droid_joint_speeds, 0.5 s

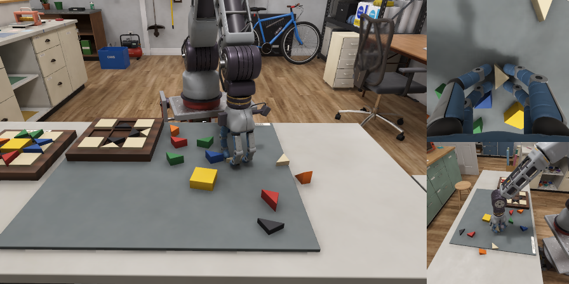R joints 2 27 113 0 39 -10, 803 -18 27, 0 0 -100, 99 14 0, 20, tips 19 -18 146, 18 18 146, -18 18 146, -18 -18 147. Torso joints 345. Camera 1404 -242 443, -83 22 -50, 26 97 0

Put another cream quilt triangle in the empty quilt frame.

[0.00, 0.00, 0.00, 0.00, 0.00, 0.00, 0.95, -0.001, 0.012, 0.000, 0.000, -0.014, 0.000, 0.000, -0.017, 0.000, 0.000, 0.017, -0.001, 0.000]
